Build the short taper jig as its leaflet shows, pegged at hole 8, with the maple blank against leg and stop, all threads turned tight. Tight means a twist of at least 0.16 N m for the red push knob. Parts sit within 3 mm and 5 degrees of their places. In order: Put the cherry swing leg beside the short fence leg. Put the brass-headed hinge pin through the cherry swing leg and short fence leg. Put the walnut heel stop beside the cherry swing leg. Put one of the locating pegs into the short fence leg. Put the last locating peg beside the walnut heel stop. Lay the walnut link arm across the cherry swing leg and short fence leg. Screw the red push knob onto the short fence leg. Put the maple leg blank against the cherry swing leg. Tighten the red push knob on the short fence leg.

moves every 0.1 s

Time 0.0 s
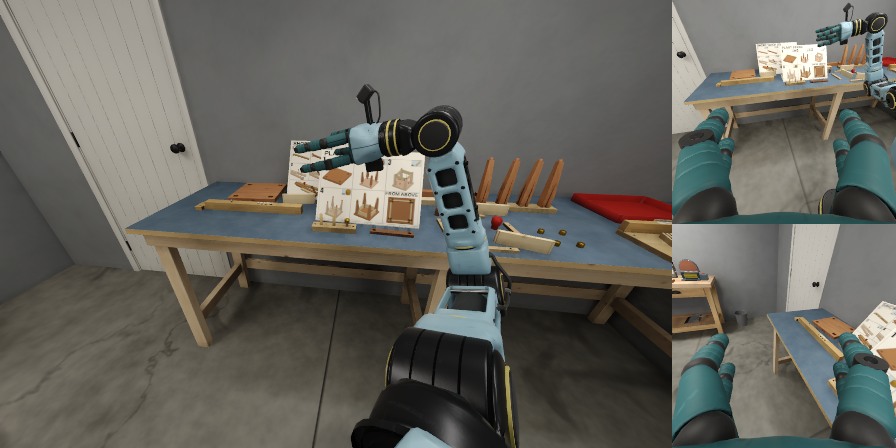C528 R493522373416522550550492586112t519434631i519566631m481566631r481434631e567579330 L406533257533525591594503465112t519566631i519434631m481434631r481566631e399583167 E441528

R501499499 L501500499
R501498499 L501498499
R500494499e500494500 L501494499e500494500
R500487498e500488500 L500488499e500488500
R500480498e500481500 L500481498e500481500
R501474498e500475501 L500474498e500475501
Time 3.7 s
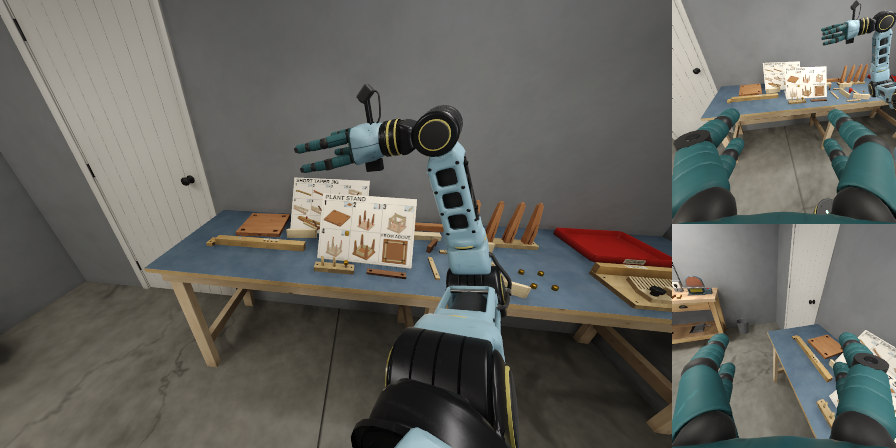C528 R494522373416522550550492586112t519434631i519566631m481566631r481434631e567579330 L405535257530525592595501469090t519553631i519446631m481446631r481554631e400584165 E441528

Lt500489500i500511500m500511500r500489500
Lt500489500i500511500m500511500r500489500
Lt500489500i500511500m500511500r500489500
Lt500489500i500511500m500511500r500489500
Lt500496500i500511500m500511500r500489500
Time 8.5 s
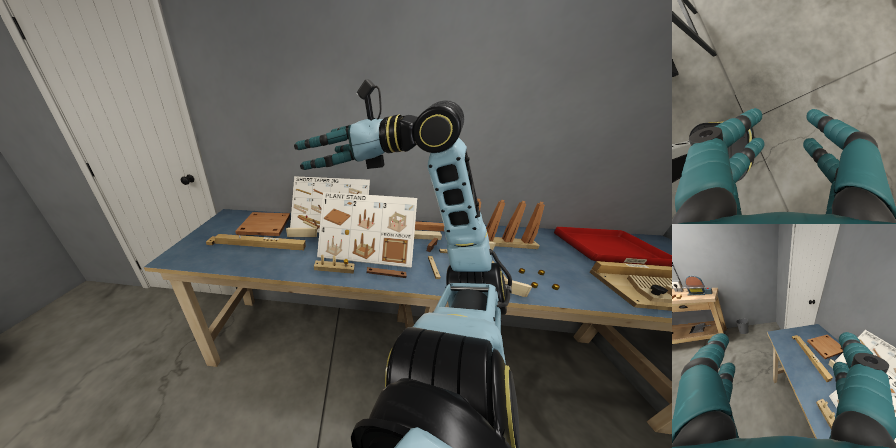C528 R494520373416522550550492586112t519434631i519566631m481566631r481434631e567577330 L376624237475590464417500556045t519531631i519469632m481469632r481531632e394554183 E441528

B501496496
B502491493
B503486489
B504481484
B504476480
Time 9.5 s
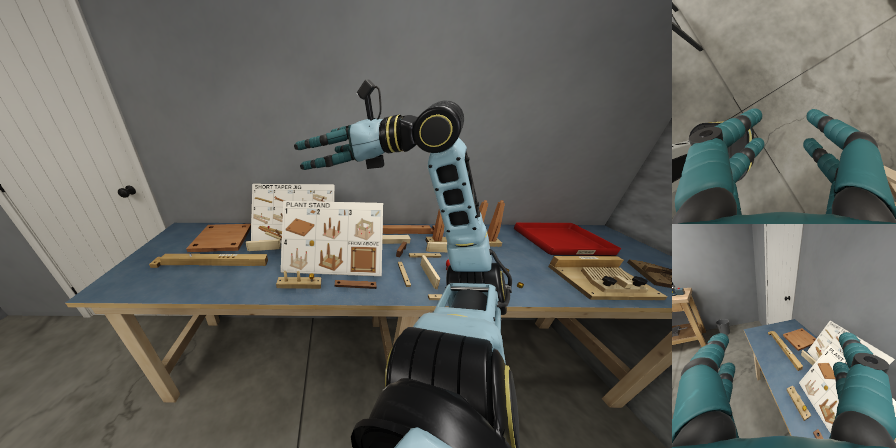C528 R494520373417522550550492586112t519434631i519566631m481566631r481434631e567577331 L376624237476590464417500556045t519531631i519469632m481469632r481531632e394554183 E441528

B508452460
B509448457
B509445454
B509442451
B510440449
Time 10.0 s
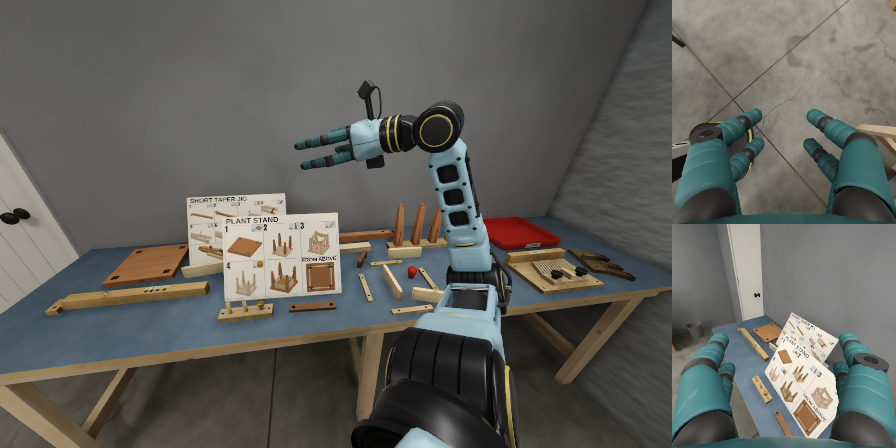C528 R494520373417523550550492586112t519434631i519566631m481566631r481434631e567577331 L376624237476590464417500556045t519531631i519469632m481469632r481531632e394554183 E441528

B510438448
B510436447
B510434445
B510433444
B510432443
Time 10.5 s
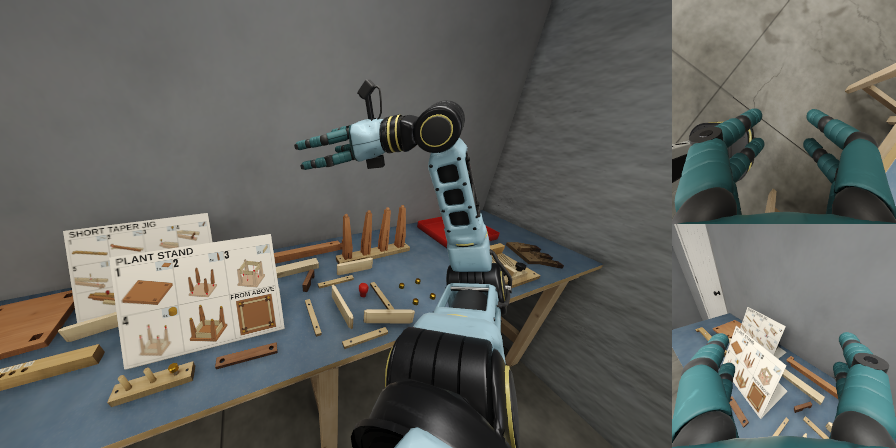C528 R494520373417522550550492586112t519434631i519566631m481566631r481434631e567577330 L376624237476590464417500556045t519531631i519469632m481469632r481531632e394554183 E441528

B510432443
B511432443
B511432443
B510432444
B510434445
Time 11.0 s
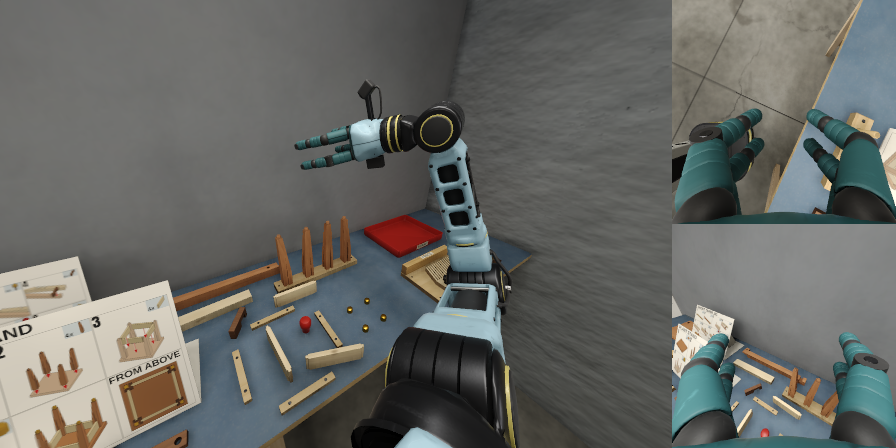C528 R494520373416523550550492586112t519434631i519566631m481566631r481434631e567577330 L376624237476590464417500556045t519531631i519469632m481469632r481531632e394554182 E441528

B510435446
B510437447
B510439449
B509441451
B509444453
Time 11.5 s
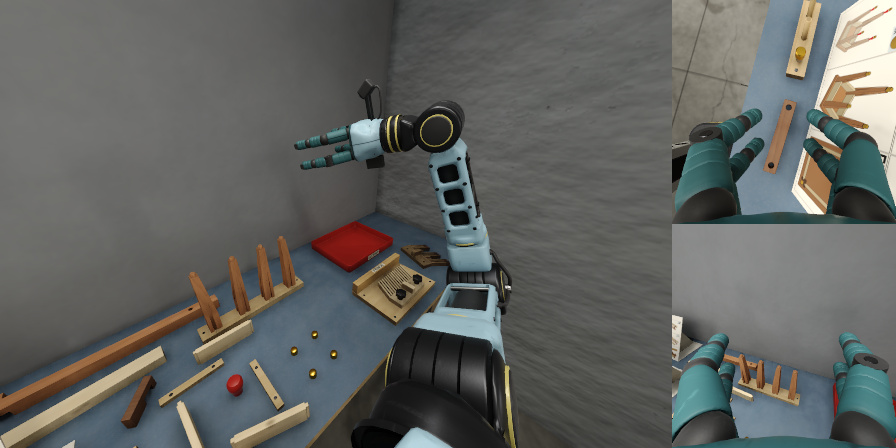C528 R494520373416522550550492586112t519434631i519566631m481566631r481434631e567577330 L376624237476590464417500556045t519531631i519469632m481469632r481531632e394554182 E441528

B509447455
B508450458
B507454461
B507458465
B507462468
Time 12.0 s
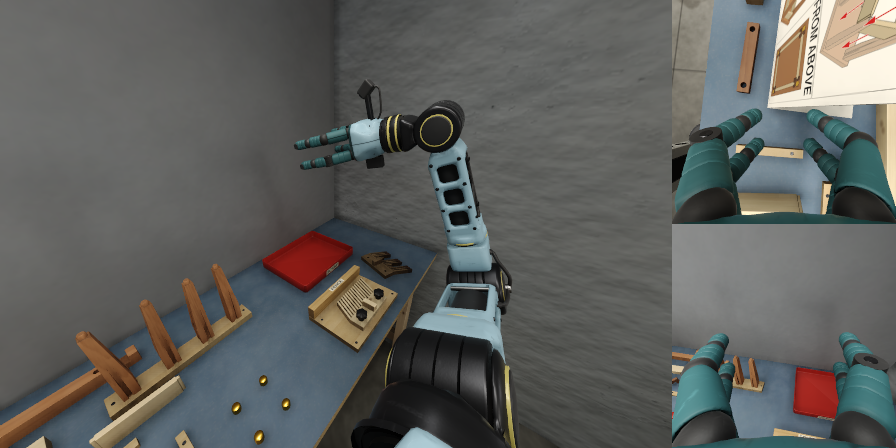C528 R494520372416522550550493586112t519434631i519566631m481566631r481434631e567577330 L376623236475590464417500556045t519531631i519469632m481469632r481531632e393554182 E441528

B506466471
B506470475
B505474479
B504479483
B503485487
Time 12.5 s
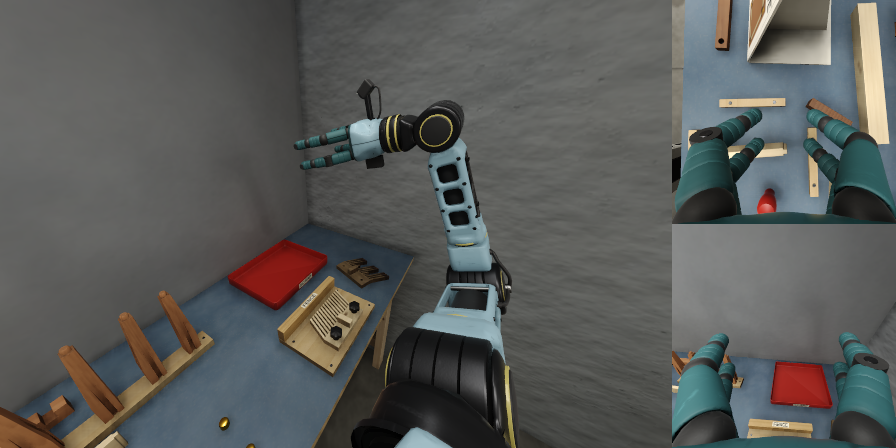C528 R494520373416522550550493586112t519434631i519566631m481566631r481434631e567577330 L376624236475590464417500556045t519531631i519469632m481469632r481531632e393554182 E441528

B502490491
B501494495
B503498498
B510500500
B521500500
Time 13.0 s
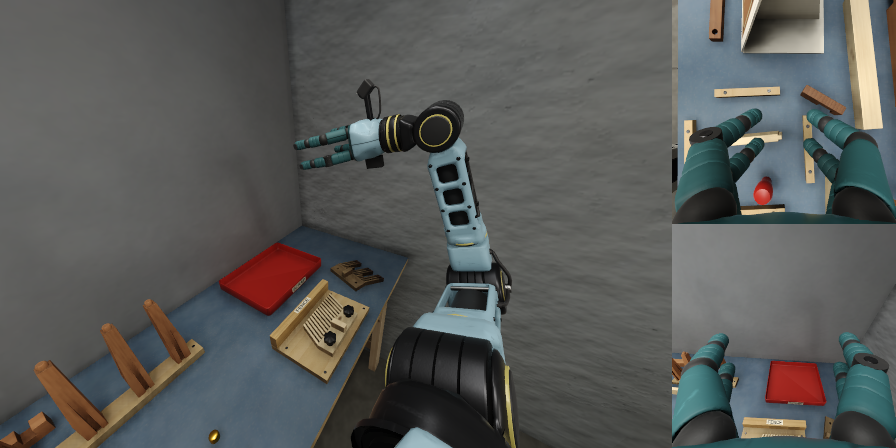C528 R493520373416522550550492586112t519434631i519566631m481566631r481434631e566577331 L375623237475590464417500556045t519531631i519469632m481469632r481531632e392554183 E441528

B533500500
B543500500
B549500500
B552500500
B552500500
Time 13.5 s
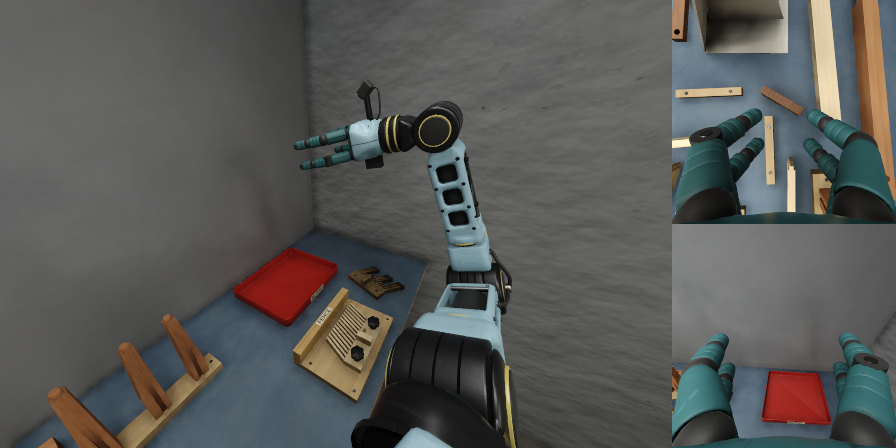C528 R493520373417523550550493586112t519434631i519566631m481566631r481434631e567577330 L376624237476590464417500556045t519531631i519469632m481469632r481531632e394554183 E441528

B549500500
B543500500
B534500501
B523500501
B511500500
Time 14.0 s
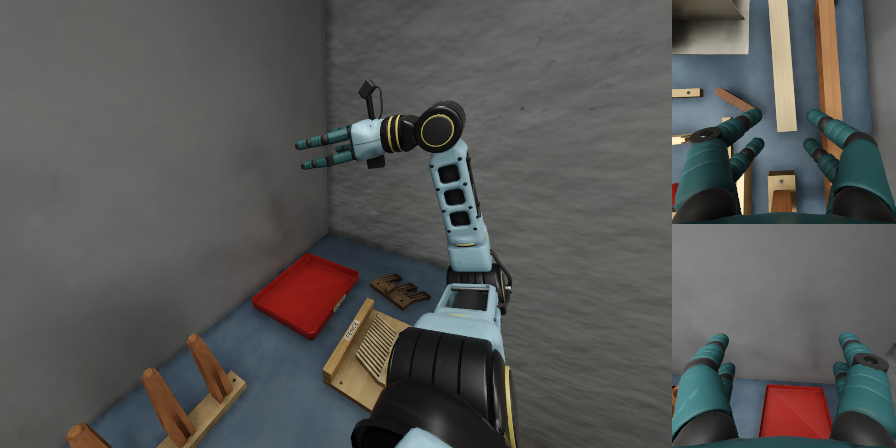C528 R494520373417523550550492586112t519434631i519566631m481566631r481434631e568577329 L377624236476590464417501556045t519531631i519469632m481469632r481531632e395554181 E441528

hold
hold
hold
hold
hold
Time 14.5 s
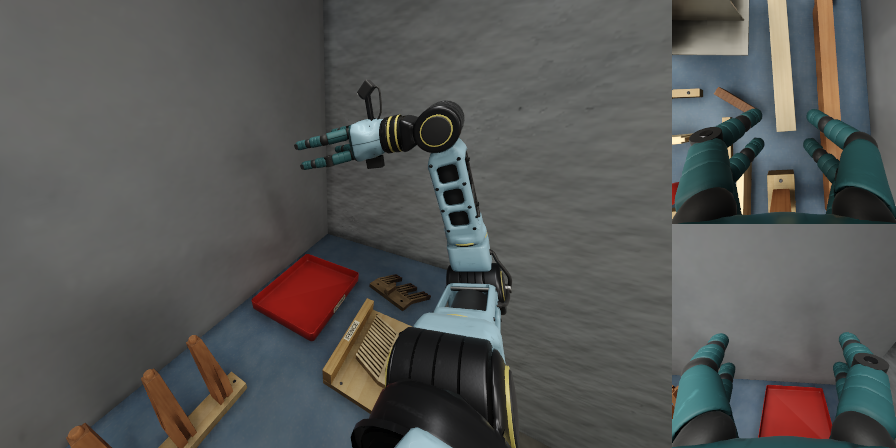C528 R494520373416522550550492586112t519434631i519566631m481566631r481434631e566577331 L376623237475590464417500556045t519531631i519469632m481469632r481531632e393554183 E441528

hold
hold
hold
hold
hold
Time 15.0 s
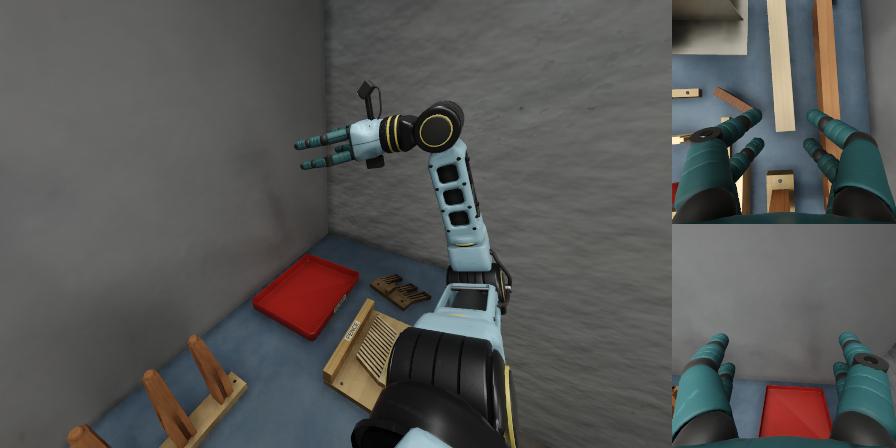C528 R494520373416522550550492586112t519434631i519566631m481566631r481434631e567577331 L376624237475590464417500556045t519531631i519469632m481469632r481531632e393554183 E441528

hold
hold
hold
hold
E513504
E538511
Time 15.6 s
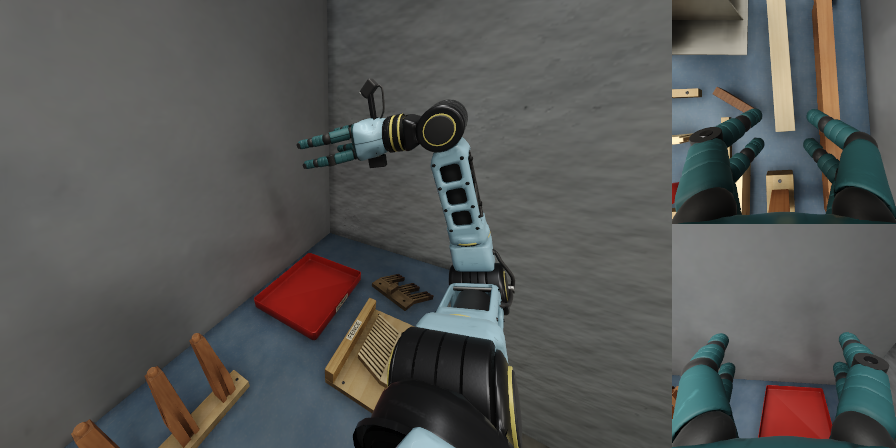C528 R497520373418522552552492585112t519434631i519566631m481566631r481434631e569577329 L376623240475590464419500558045t519531631i519469632m481469632r481531632e393554185 E443528

E572521
E604530
E628537
E640541
E638540
